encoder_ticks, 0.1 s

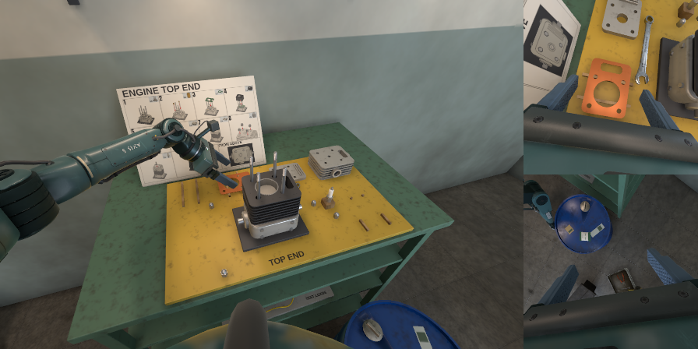R joints 79 91 -71 49 -79 99 -100, 300 -707 183, 14 24 -96, 86 -51 0, 110. L joints 75 23 -85 53 -67 55 -59, 632 70 68, 16 -62 -76, -97 -25 -1, 98. Torso joints 375. Base. Head -3 41. Camera 113 -4 511, 75 -4 -66, -5 -100 0
2945,3083,1239,2601,1146,3174,908,110,2901,2311,1085,2655,1284,2679,1382,98,375,0,0,2048,2016,2517

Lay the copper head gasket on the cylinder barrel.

2945,3084,1239,2601,1147,3174,909,110,2884,2295,1084,2625,1284,2677,1362,98,375,0,0,2048,2015,2517
